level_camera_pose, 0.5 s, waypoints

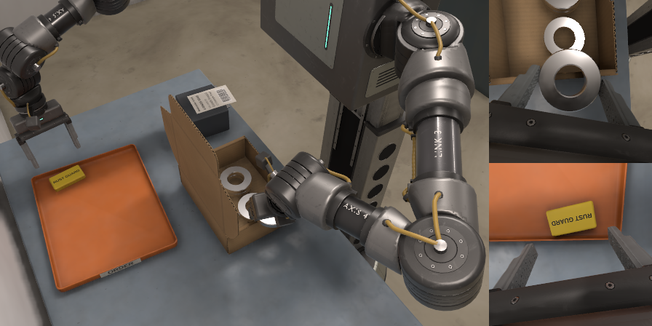R -475 864 787, 15 97 -20, -81 1 -59, 96. L 46 844 597, -12 89 45, 97 0 25, 79. Base. Camera 1805, -1 76 65, 100 2 0
R381716447515597480419501441096 L512711399488589545597500525079 B500500500

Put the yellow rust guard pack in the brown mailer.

R381716447515597481419500441096 L503710417475588540584500554069
